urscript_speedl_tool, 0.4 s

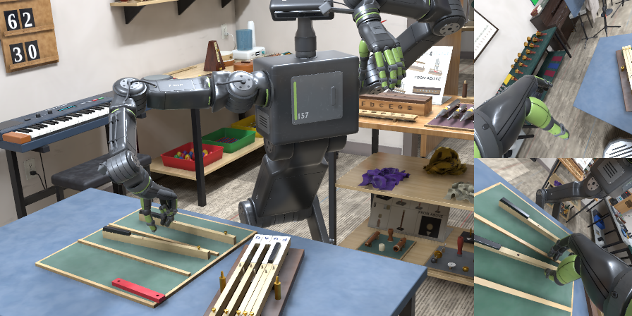R -241 666 1481, 2 100 -1, 63 0 78, 25, tips 15 27 124, 23 67 126, 6 67 125, -10 40 66, -22 39 59. L 313 305 1449, 0 100 0, -31 0 95, 96, tips 15 12 123, 21 -106 124, 4 -106 125, -13 -107 122, -28 -104 102. Base. Camera 1556, -2 32 95, 100 5 0

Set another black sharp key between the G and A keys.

speedl(in_tool([0.125, 0.006, 0.018, 0.00, 0.02, -0.38]), a=5) # right
rq_move(188) # right
set_thumb([0.000, 0.000, 0.000]) # right
set_index([0.000, 0.000, 0.000]) # right
set_middle([0.000, 0.000, 0.000]) # right
set_ring([0.000, 0.000, 0.000]) # right
set_little([0.000, 0.000, 0.000]) # right
speedl(in_tool([0.000, 0.000, 0.000, 0.00, 0.00, 0.00]), a=5) # left
rq_move(0) # left
set_thumb([0.000, 0.000, 0.000]) # left
set_index([0.000, 0.000, 0.000]) # left
set_middle([0.000, 0.000, 0.000]) # left
set_ring([0.000, 0.000, 0.000]) # left
set_little([0.000, 0.000, 0.000]) # left
set_base([0.000, 0.000, 0.000])
